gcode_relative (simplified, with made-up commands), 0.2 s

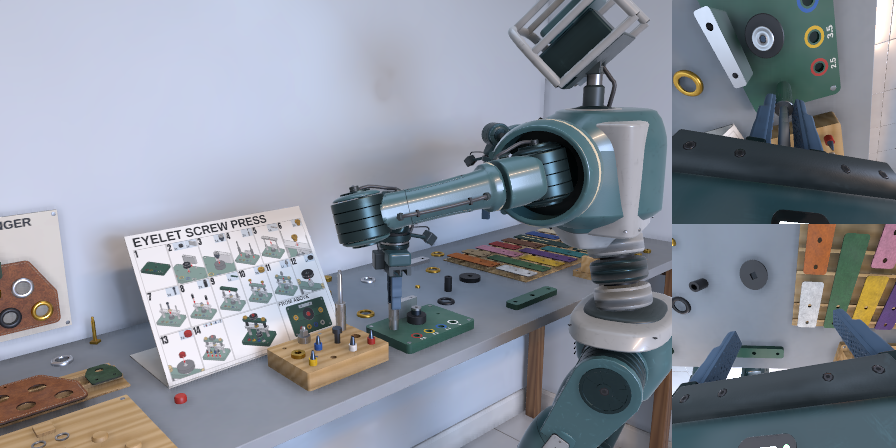R 351 -339 193, -1 -1 -100, 0 -100 1, 110. L 367 172 85, 0 1 -100, -69 72 1, 21. Base. Camera -272 1241 540, 58 -78 -22, -81 -59 -3

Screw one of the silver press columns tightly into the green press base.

T2 G91 G1 X-0.4 Y0.2 Z-0.1 A-0.2 B0.2 C-23.6 S0.0
